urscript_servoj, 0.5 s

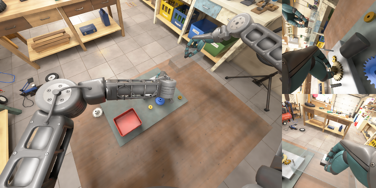R joints 104 57 -105 69 125 -58 -15, 652 -359 184, -13 28 -95, 91 41 -1, 10, tips 15 35 124, 23 60 125, 7 60 125, -10 43 56. L joints 92 -3 -104 85 43 -72 45, 550 -147 78, 41 39 -82, -69 72 0, 4, tips 15 -33 124, 16 -61 124, 7 -44 66, -10 -41 58. Torso joints 374. Base. Head -8 64. Camera 222 -8 597, 44 -6 -90, -13 -99 0
servoj([1.8072, 0.9957, -1.8381, 1.1986, 2.1850, -1.0082, -0.2696]) # right
rq_move(229) # right
set_thumb([0.015, 0.035, 0.124]) # right
set_index([0.023, 0.060, 0.125]) # right
set_middle([0.007, 0.060, 0.125]) # right
set_ring([-0.010, 0.043, 0.056]) # right
servoj([1.6069, -0.0581, -1.8187, 1.4840, 0.7435, -1.2619, 0.7783]) # left
rq_move(244) # left
set_thumb([0.015, -0.033, 0.124]) # left
set_index([0.016, -0.061, 0.124]) # left
set_middle([0.007, -0.044, 0.066]) # left
set_ring([-0.010, -0.041, 0.058]) # left
set_torso([0.374])
set_base([0.000, 0.000, 0.0000])
set_head([-0.1346, 1.1124])

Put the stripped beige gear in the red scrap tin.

servoj([1.8036, 0.9956, -1.8357, 1.1977, 2.1841, -1.0071, -0.2708]) # right
rq_move(255) # right
set_thumb([0.016, 0.045, 0.121]) # right
set_index([0.023, 0.056, 0.124]) # right
set_middle([0.006, 0.054, 0.122]) # right
set_ring([-0.010, 0.043, 0.055]) # right
servoj([1.5592, -0.0282, -1.6684, 1.5047, 0.7091, -1.3597, 0.6636]) # left
rq_move(255) # left
set_thumb([0.016, -0.042, 0.121]) # left
set_index([0.017, -0.053, 0.122]) # left
set_middle([0.007, -0.044, 0.063]) # left
set_ring([-0.010, -0.041, 0.057]) # left
set_torso([0.376])
